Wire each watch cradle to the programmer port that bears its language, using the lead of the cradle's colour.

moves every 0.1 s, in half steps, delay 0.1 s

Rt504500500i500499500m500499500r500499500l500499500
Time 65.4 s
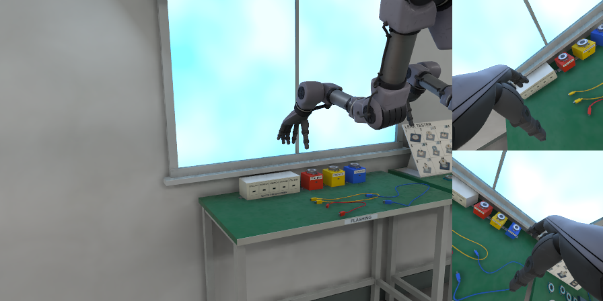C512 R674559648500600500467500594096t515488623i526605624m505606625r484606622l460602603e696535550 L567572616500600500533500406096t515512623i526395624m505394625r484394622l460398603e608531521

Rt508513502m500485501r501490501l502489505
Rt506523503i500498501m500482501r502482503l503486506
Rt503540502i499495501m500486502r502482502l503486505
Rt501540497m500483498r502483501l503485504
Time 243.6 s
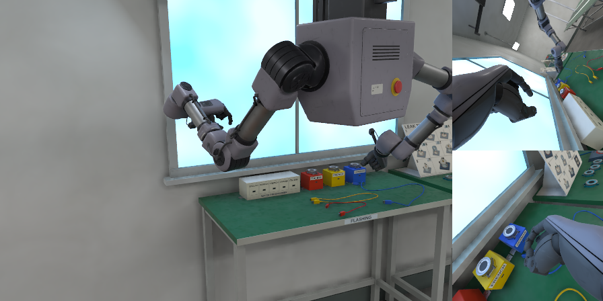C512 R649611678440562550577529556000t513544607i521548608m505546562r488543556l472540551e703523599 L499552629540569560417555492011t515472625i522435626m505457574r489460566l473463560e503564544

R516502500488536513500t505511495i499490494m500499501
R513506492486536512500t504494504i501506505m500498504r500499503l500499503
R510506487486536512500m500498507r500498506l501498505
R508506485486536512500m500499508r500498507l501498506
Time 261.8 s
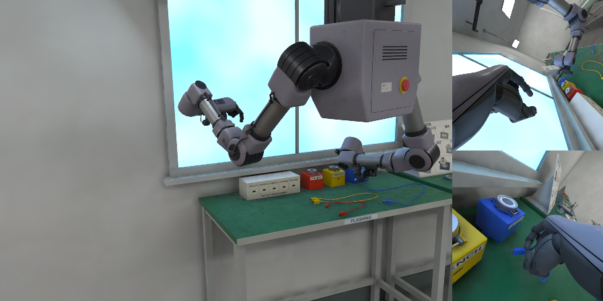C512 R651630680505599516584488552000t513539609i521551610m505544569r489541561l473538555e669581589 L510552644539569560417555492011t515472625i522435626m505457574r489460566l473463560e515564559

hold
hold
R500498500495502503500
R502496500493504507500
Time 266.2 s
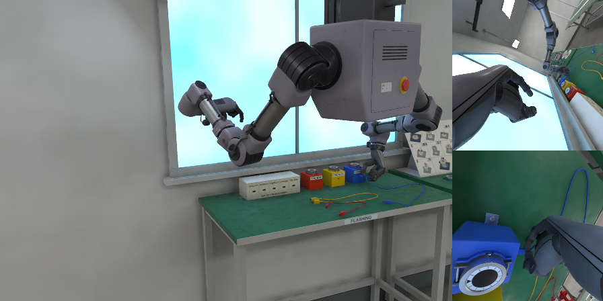C512 R654629686423561480564570468000t513539609i521551610m505544571r489541563l473538556e690553627 L510552644539569560417555492011t515472625i522435626m505457574r489460566l473463560e515564559

R497498508
R497498506502500500500
hold
hold
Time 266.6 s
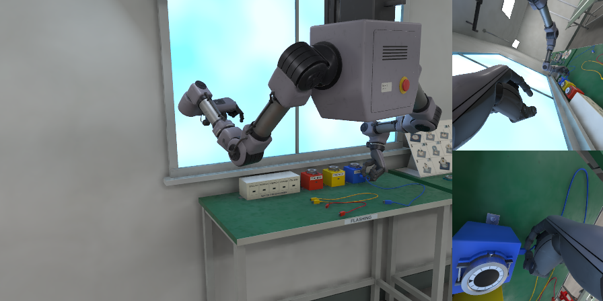C512 R654629687423561480564570469000t513539609i521551610m505544571r489541563l473538556e689553627 L510553644539569560417555492011t515472625i522435626m505457574r489460566l473463560e515564559

R500498502
R500500498
hold
R500502498
R500502500
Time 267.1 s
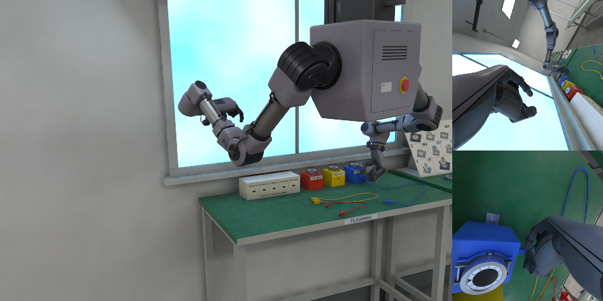C512 R654629686423561480564570469000t513539609i521551610m505544571r489541563l473538556e690553626 L510552644539569560417555492011t515472625i522435626m505457574r489460566l473463560e515564559

R499502504
hold
R497500506
R497498508
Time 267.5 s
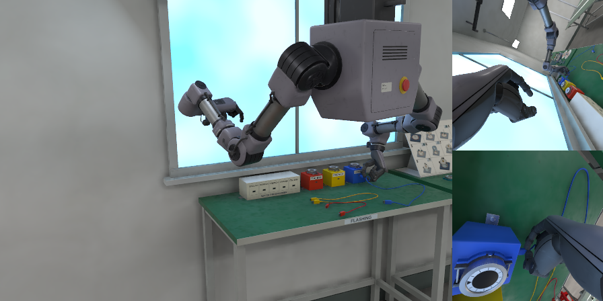C512 R654630686423561480564570469000t513539609i521551610m505544571r489541563l473538556e690553626 L510553644539569560417555492011t515472625i522435626m505457574r489460566l473463560e515564559

R497496510
hold
R495498507
hold
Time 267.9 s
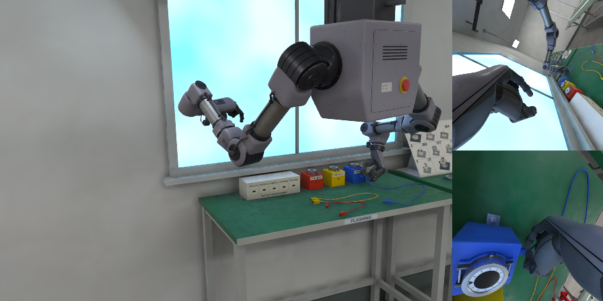C512 R654629687423561480564570469000t512539608i521551610m505544571r489541563l473538556e689553627 L510553644539569560417555492011t515472625i522435626m505457574r489460566l473463560e515564559

hold
hold
R495496509
R494494513
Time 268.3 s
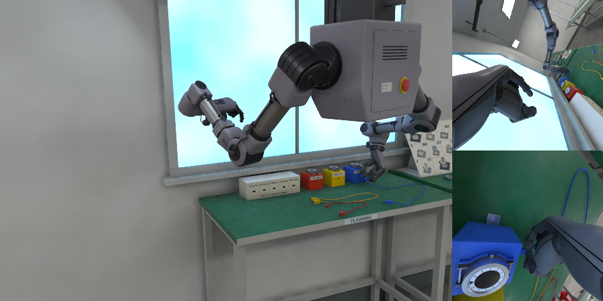C512 R654630687423561480564570469000t512539608i521551610m505544571r489541563l473538556e689554627 L510553644539569560417555492011t515472625i522435626m505457574r489460566l473463560e515564559

R492494517
R489492519
R487492518
R487492520
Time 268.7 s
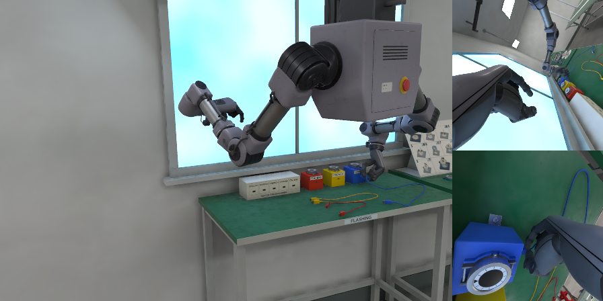C512 R654629688423561480564570468000t512540608i521552611m505544571r489541563l473538556e687554628 L510553644540569560417555492011t515472625i522435626m505457574r489460566l473463560e515564559

hold
R492494515
Rt503506497i499491495
hold
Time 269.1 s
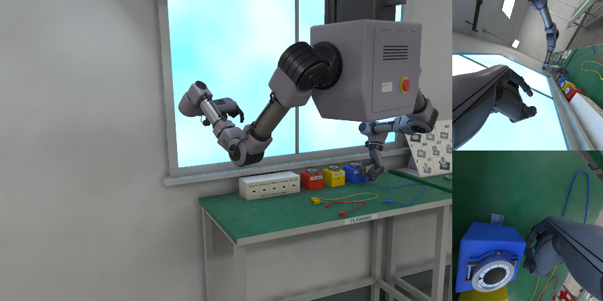C512 R653629688423561480564570468000t513540608i521553611m505544570r489541562l473538556e686555628 L510553644540569560417555492011t515472625i522435626m505457574r489460566l473463560e515564559

Rt504507496i499490494m500500499r500500499
hold
Rt504509495i499489493l500500499
R495496509
R500498502t504510495i499488493m500500499r500500499
R502498498
R503498496t503507496i499491495
R501500496t503504497i499494496
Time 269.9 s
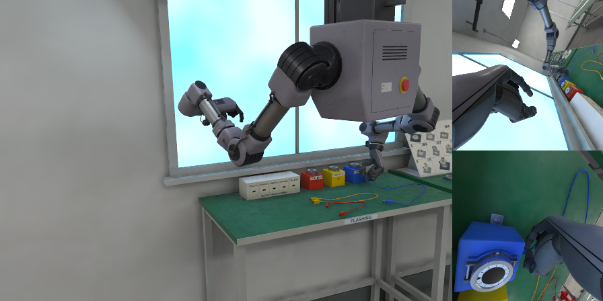C512 R653629688423561480564570469000t513540609i521552610m505544569r489541561l473538556e688554628 L510552644539569560417555492011t515472625i522435626m505457574r489460566l473463560e515564559

hold
R500500498m500500501r500500501l500500501
hold
Rt502505498m500500502r500500502
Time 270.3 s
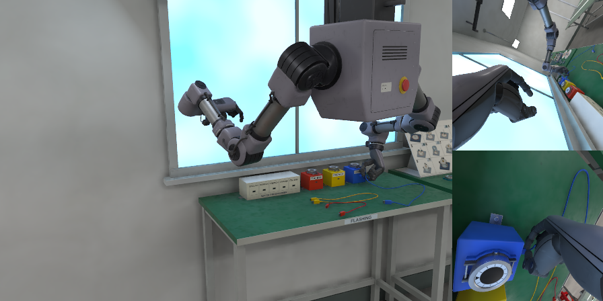C512 R653629688423561480564570469000t514539609i521551610m505544569r489541561l473538556e689553627 L510552645539569560417555492011t515472625i522435626m505457574r489460566l473463560e515564559

Rt502503499i500498498m500500502l500500501
Rt502498499i501504499m500500503r500499503l500500502
Rt502494500i501508500m500500503r500499503l500499503
Rt501494500i501508500m500500503
Rt500495500
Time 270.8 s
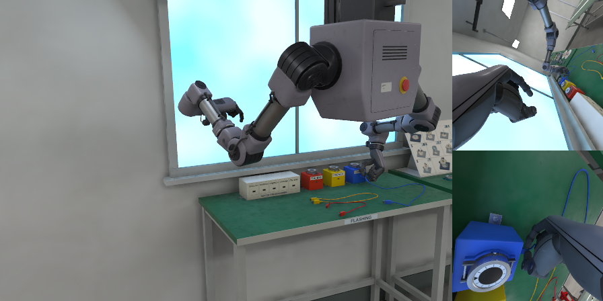C512 R653629688423561480564570469000t516535608i522557610m505544573r489540565l473538559e689553627 L510552644539569560417555492011t515472625i522435626m505457574r489460566l473463560e515564559

R500500500t500498500
hold
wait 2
R502496500
R508492503
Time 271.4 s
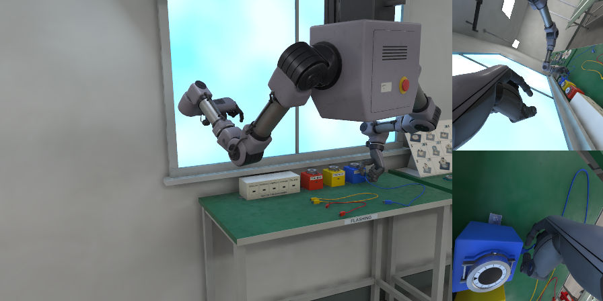C512 R653629688423561480564570469005t516532608i522561610m505544574r489540566l473537559e689553627 L510552644539569560417555492011t515472625i522435626m505457574r489460566l473463560e515564559

R516484504
R526478504
R532472502
R534472503
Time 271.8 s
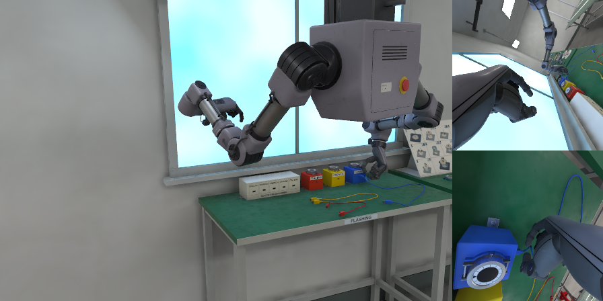C512 R657625688423561480564570469005t516532608i522561610m505544574r489540566l473537559e692550628 L510552644539569560417555492011t515472625i522435626m505457574r489460566l473463560e515564559

R528476504
R518484502
R508492499
R502498498
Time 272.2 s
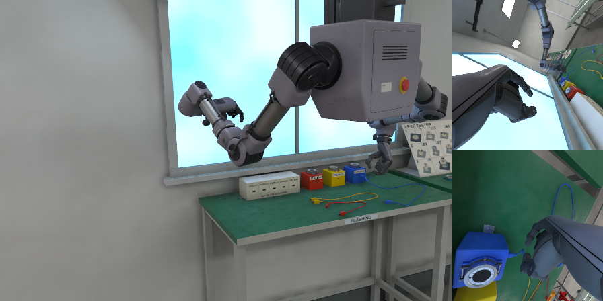C512 R662621689423561480564570469005t516532608i522561610m505544574r489540566l473537559e696543629 L510552644539569560417555492011t515472625i522435626m505457574r489460566l473463560e515564559

hold
hold
R502494500500496498500
R504486499501492496500
R507472495503484492500
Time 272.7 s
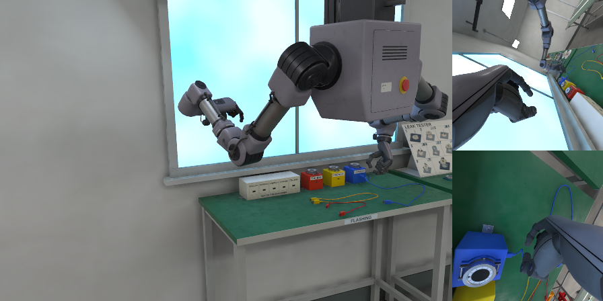C512 R663620688424562479565570470005t516532608i522561610m505544574r489540566l473537559e697542629 L510552644539569560417555492011t515472625i522435626m505457574r489460566l473463560e515564559

R507464491504478488500
R504460488504474486500
R502464486502476488500
R500470488501480492500
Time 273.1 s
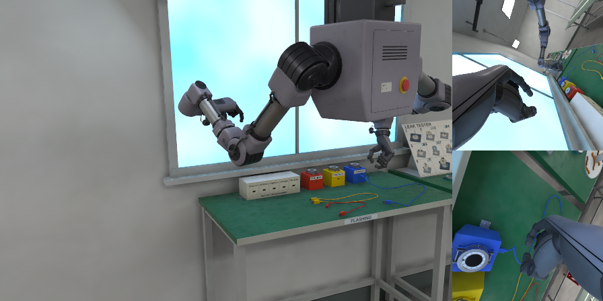C512 R664613686433568470574565483005t516532608i522561610m505544574r489540566l473537559e701535630 L510552644540569560417555492011t515472625i522435626m505457574r489460566l473463560e515564559

R499480490501486494500
hold
hold
hold
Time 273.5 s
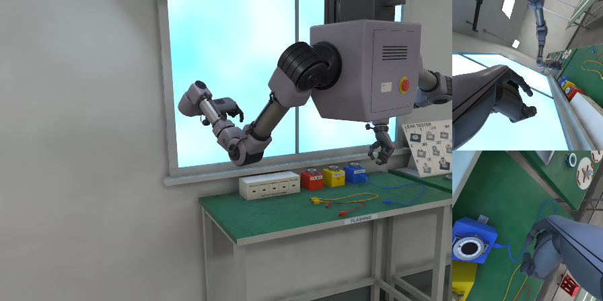C512 R664610684439571465578562489005t516532608i522561610m505544574r489540566l473537559e703528631 L510552644539569560417555492011t515472625i522435626m505457574r489460566l473463560e515564559

R493496495500496502500
R482494487502492502500
R467492477505484505500
R452490467509478507500
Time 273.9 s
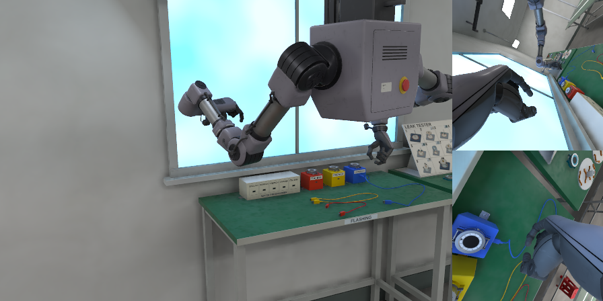C512 R662609683439570463577563493005t516532608i522561610m505544574r489540566l473537559e703527632 L510552644539569560417555492011t515472625i522435626m505457574r489460566l473463560e515564559

R441490458511474510500
R432494452513470512500
R426502447513468512500
R425510445512468514500
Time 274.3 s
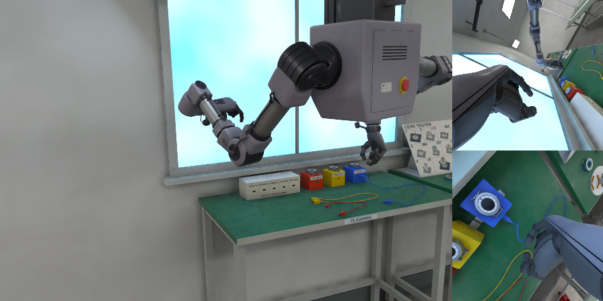C512 R649608673443570457572568514005t516532608i522561610m505544574r489540566l473537559e704511637 L510552645539569560417555492011t515472625i522435626m505457574r489460566l473463560e515564559

R427518445512470514500
R426524447514472514500
R430526452514474514500
R439526459513478512500
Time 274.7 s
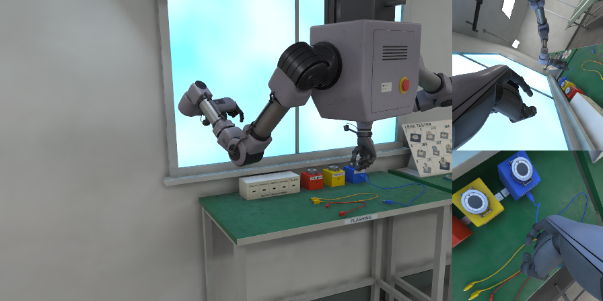C512 R634611662446569452560572535005t516532608i522561610m505544574r489540566l473537559e706530626 L510552644539569560417555492011t515472625i522435626m505457574r489460566l473463560e515564559

R458522470509484509500
R472516480505490505500
R489508492504496503500
hold
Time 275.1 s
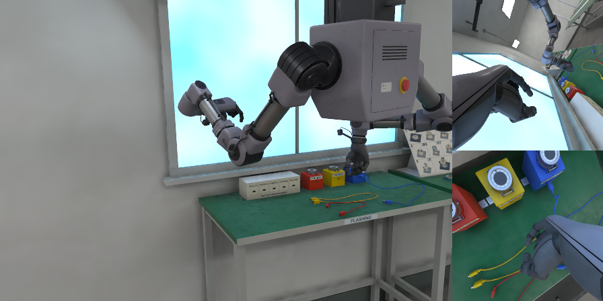C512 R626615656448569450552572545005t516532608i522561610m505544574r489540566l473537559e700551614 L510552644539569560417555492011t515472625i522435626m505457574r489460566l473463560e515564559

hold
hold
B496498503
B488493509
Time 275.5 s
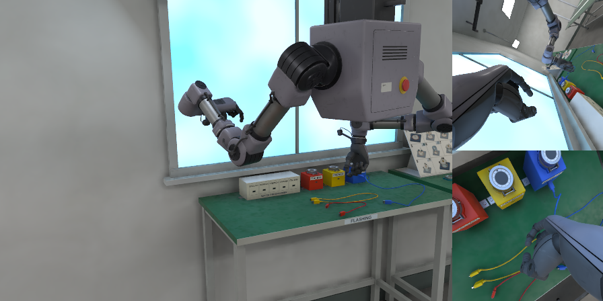C512 R626615656447569450552572545005t516532608i522561610m505544574r489540566l473537559e700552613 L510552644539569560417555492011t515472625i522435626m505457574r489460566l473463560e515564559

B479487516
B470482522
B462477528
B456473533
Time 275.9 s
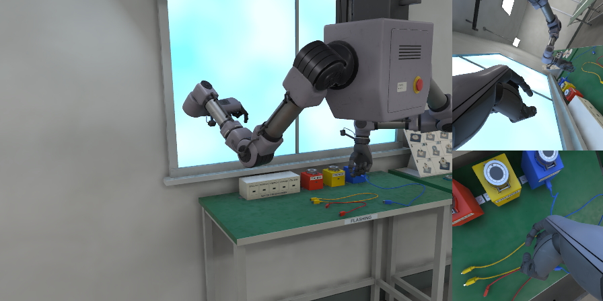C512 R631615654450569448550572548005t516532608i522561610m505544574r489540566l473537559e705552614 L515552636536569562417555488011t515472625i522435626m505457574r489460566l473463560e522564553

B450469539
B447467541
B442464544
B439461546
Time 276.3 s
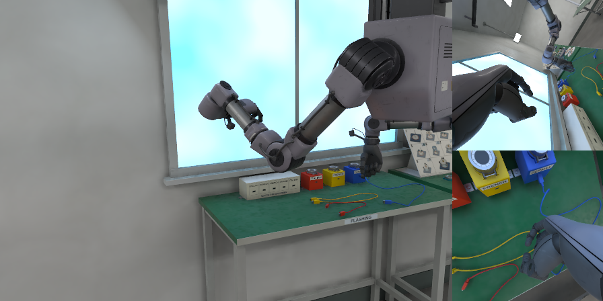C512 R640615649456569442544573553005t516532608i522561610m505544574r489540566l473537559e719552617 L528552618529569566419555479011t515472625i522435626m505457574r489460566l473463560e543564537

B439461547
B441462546
B443463545
B444465543
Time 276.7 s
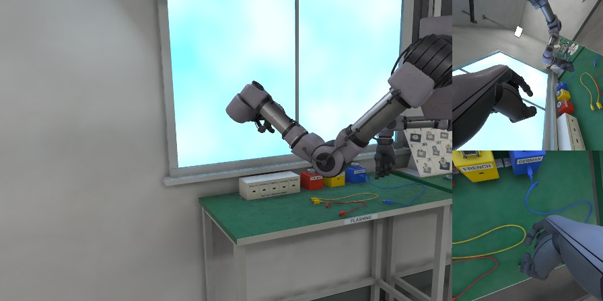C512 R654615644464569437537573558005t516532608i522561610m505544574r489540566l473537559e736552623 L547552598520569569423555468011t515472625i522435626m505457574r489460566l473463560e573564520

B449468539
B455472534
B460475531
B468481524
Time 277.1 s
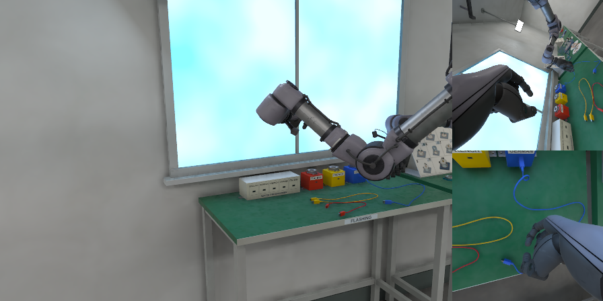C512 R666615642471569433530572562005t516532608i522561610m505544574r489540566l473537559e749552630 L564552585512569571427555459011t515472625i522435626m505457574r489460566l473463560e599564509

B476486518
B484491512
B493495506
hold
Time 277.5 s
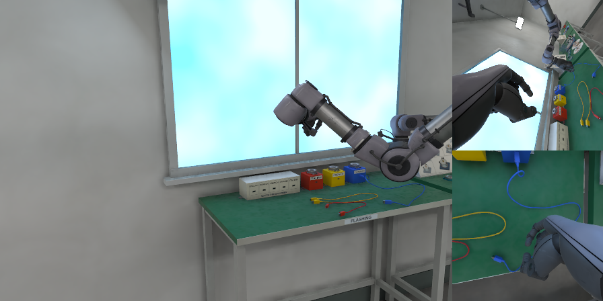C512 R671615641475569432527572563005t516532608i522561610m505544574r489540566l473537559e756552634 L572553579509569572429555456011t515472625i522435626m505457574r489460566l473463560e613564505

hold
hold
hold
hold
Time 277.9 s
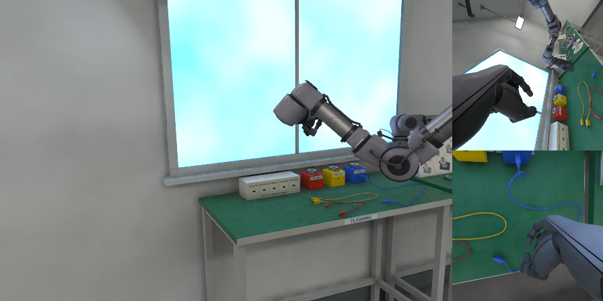C512 R670615641474569432527573563005t516532608i522561610m505544574r489540566l473537559e756552634 L571552579509569572429555456011t515472625i522435626m505457574r489460566l473463560e613564505

hold
R490500501502500504500
R481500499506500509500
R462502499512500515500
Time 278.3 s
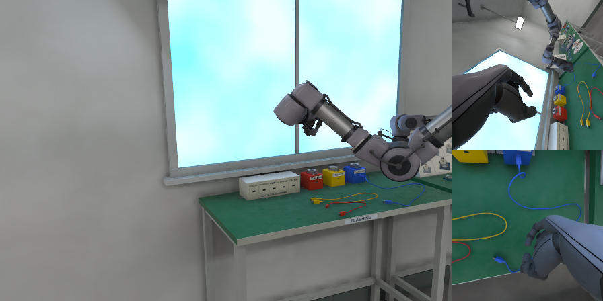C512 R669615641473569433526572564005t516532608i522561610m505544574r489540566l473537559e756553634 L572552579509569572429555456011t515472625i522435626m505457574r489460566l473463560e613564505

R445504499515502520500
R426508499519506525500
R413510500521510526500
R403512500523514523500
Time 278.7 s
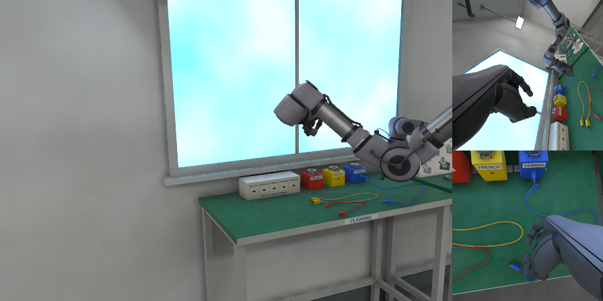C512 R657616642461571442517568572005t516532608i522561610m505544574r489540566l473537559e751565624 L572552579509569572429555456011t515472625i522435626m505457574r489460566l473463560e613564505

R399514500524516518500
R393518498524516511500
R391518497524514504500
R390518498522508496500
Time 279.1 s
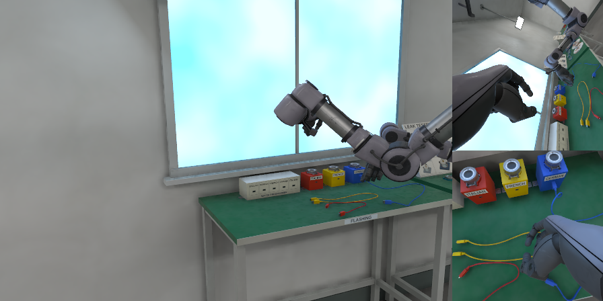C512 R636620642448574457518558580005t516532608i522561610m505544574r489540566l473537559e729583601 L572553579509569572429555456011t515472625i522435626m505457574r489460566l473463560e614564505

R392520499523504487500
R396520500522500478500
R403518497521496473500
R416516499520490470500
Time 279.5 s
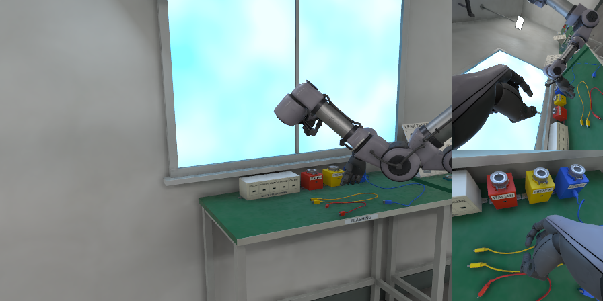C512 R614624642456585470524543587005t516532608i522561610m505544574r489540566l473537559e699585587 L572552579509569572429555456011t515472625i522435626m505457574r489460566l473463560e614564505

R428516500517488468500
R440514500515486467500
R447512500512484467500
R457510500510486471500
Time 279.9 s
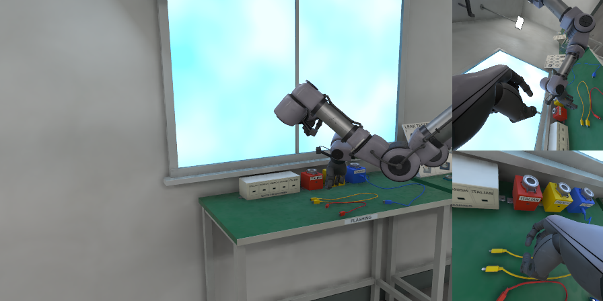C512 R601627643480595477523527593005t516532608i522561610m505544574r489540566l473537559e676578585 L572552579509569572429555456011t515472625i522435626m505457574r489460566l473463560e614564505

R467508499508488474500
R477506499505490482500
R486504500502494489500
R494502501502498494500
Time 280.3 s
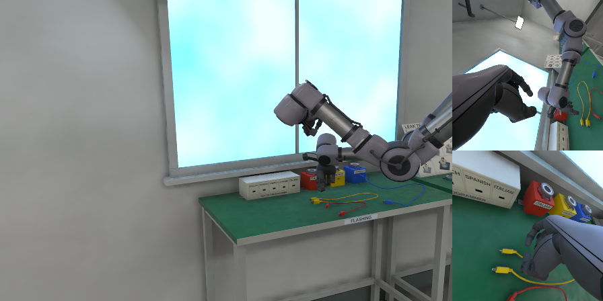C512 R595629643498598481519519596005t516532608i522561610m505544574r489540566l473537559e663570587 L572552579509569572429555456011t515472625i522435626m505457574r489460566l473463560e614564505

hold
R500500500500500500500
hold
hold
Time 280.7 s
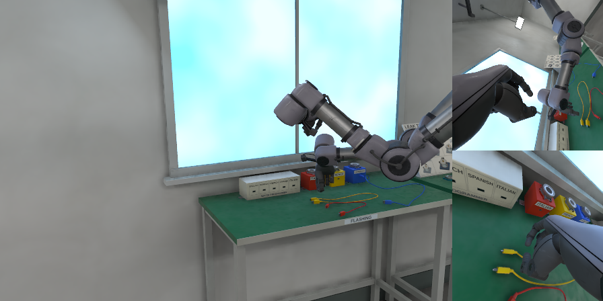C512 R595629643500598481519519596005t516532608i522561610m505544574r489540566l473537559e662569588 L572552579509569572429555456011t515472625i522435626m505457574r489460566l473463560e613564505

hold
hold
R498500499
hold
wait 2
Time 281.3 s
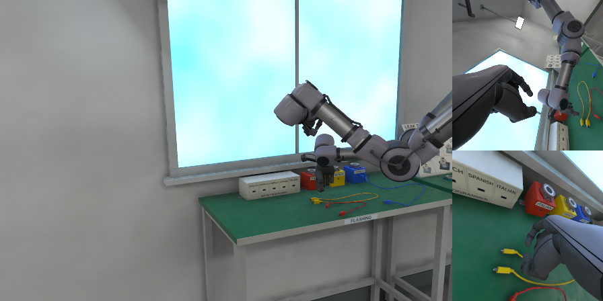C512 R594629642499598481519519596005t516532608i522561610m505544574r489540566l473537559e662569588 L572552579509569572429555456011t515472625i522435626m505457574r489460566l473463560e613564505

R497508498506502502500
R491514496514502505500
R488524492519502503500
R488528492519502503500
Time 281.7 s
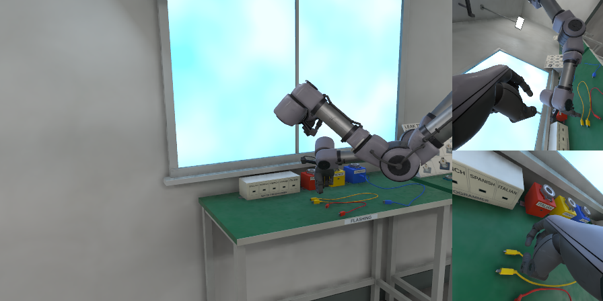C512 R593631642497599487520513597005t516532608i522561610m505544574r489540566l473537559e662569587 L572552579509569572429555456011t515472625i522435626m505457574r489460566l473463560e613564505

R493528493512502503500
R497524498
R500518500502500501500
R499510502
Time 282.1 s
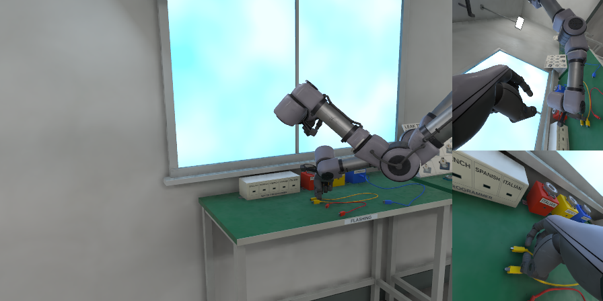C512 R592636642496600495521506598005t515532608i522561610m505544574r489540566l473537559e661568585 L572552579509569572429555456011t515472625i522435626m505457574r489460566l473463560e613564505

hold
hold
hold
Rt500505500i500496500
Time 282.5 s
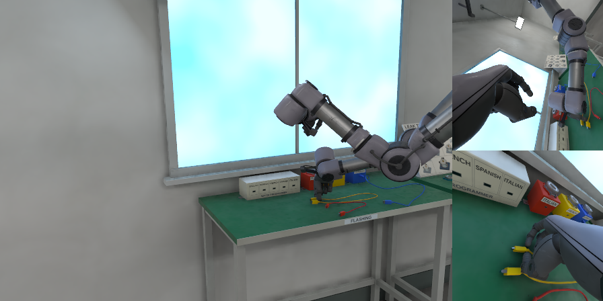C512 R592637642496600495520506598005t515532608i522561610m505544574r489540566l473537559e661568585 L572552579509569572429555456011t515472625i522435626m505457574r489460566l473463560e613564505

Rt500506500i499495500
Ri500495500
Rt500503500i499495500
Rt500502500i499495500
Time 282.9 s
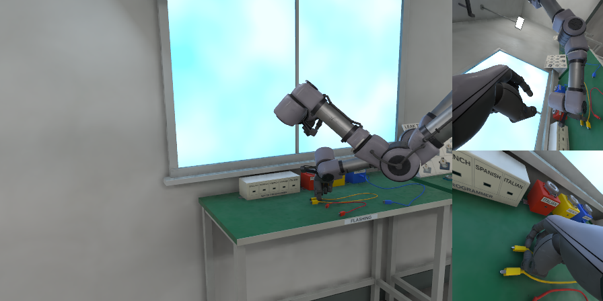C512 R592637642496600495521506598000t515537608i522556610m505544574r489540566l473537559e661568585 L572552579509569572429555456011t515472625i522435626m505457574r489460566l473463560e613564505

Rt500499499i500499499
Rt501509495i499490494m500500498r500500499l500501499
Rt503518489i499483487m500500497r500500497l500500497
Rt504524485i498478483m500500497
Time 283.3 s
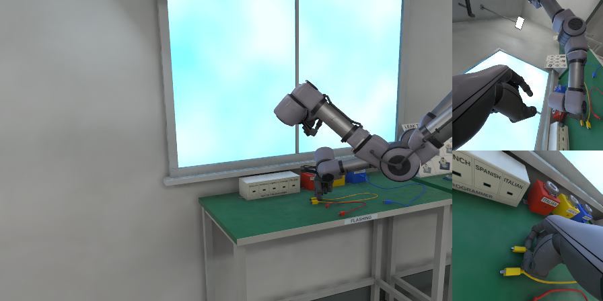C512 R592637642496600495521506598000t515538608i521552609m505544573r489540565l473538559e661568585 L572552579509569572429555456011t515472625i522435626m505457574r489460566l473463560e613564505

Rt505522486i499481484m500500497r500500497l500500498
Rt506518489i499483487m500500497r500500497l500500498
Rt507515492i499485489m500500497l500500498
Rt507515492i499484489m500500497r500500497l500500498
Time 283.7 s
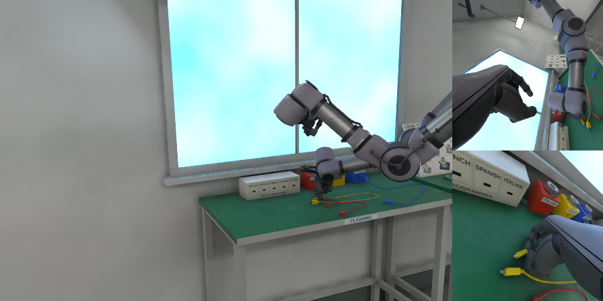C512 R592637642496600495521506598000t511542606i521551609m505544569r489540561l473537556e661568585 L572552579509569572429555456011t515472625i522435626m505457574r489460566l473463560e613564505

Rt507516491i499484488m500500497r500501498l500501498
Rt508517490i499483487m500500497r500501498
hold
Rt508519489i499482486m500501498r500501499l500501499
R500498500
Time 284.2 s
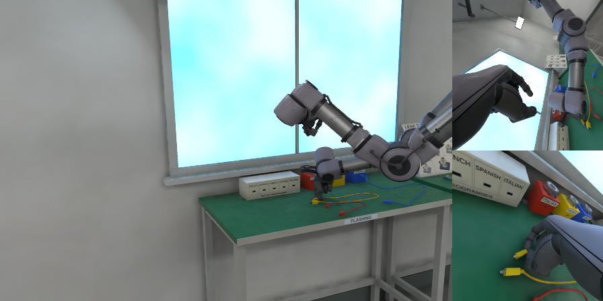C512 R592637642496600495521506598000t511542607i521550609m505544565r488541558l473538553e661568585 L572552579509569572429555456011t515472625i522435626m505457574r489460566l473463560e613564505

R501494498t508520488i499481484r500501499l500501498
R501486498t508520487i498480483m500500499r500501499
R500474500t509521486i499479482l500501499
R497468501
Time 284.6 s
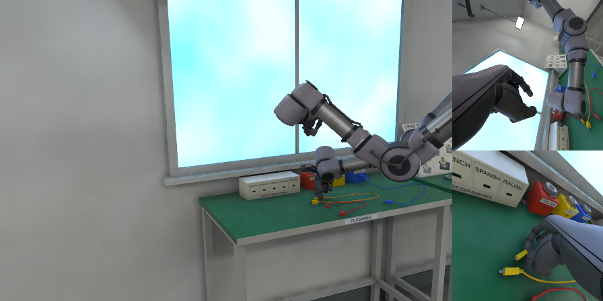C512 R592636641496600495521506598000t510543606i521550609m505545564r488542557l472539552e661569585 L572552579509569572429555456011t515472625i522435626m505457574r489460566l473463560e613564505

R500470500t511520488i499480482m500500499r500500499
R500482500t506510496i499492495l500500499
Rt507511495i500491495
R500498500t507512493i499491493
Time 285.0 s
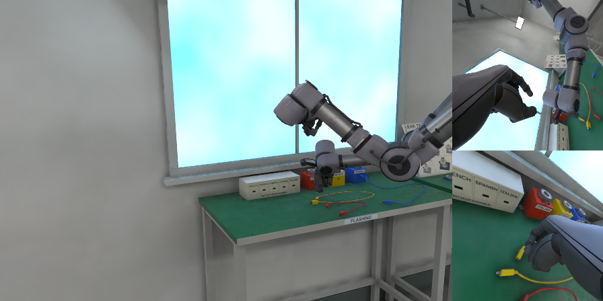C512 R592630641496600495521506598000t512554601i520538601m505545563r488542556l472540551e662569584 L572552579509569572429555456011t515472625i522435626m505457574r489460566l473463560e613564505

Rt504489506i501512507m500500502r500500502l500499502
Rm500499506r500499505l500499505
R500500500m500499508r500498507l500498506
Rt503492504m500499507r500498506l500499505
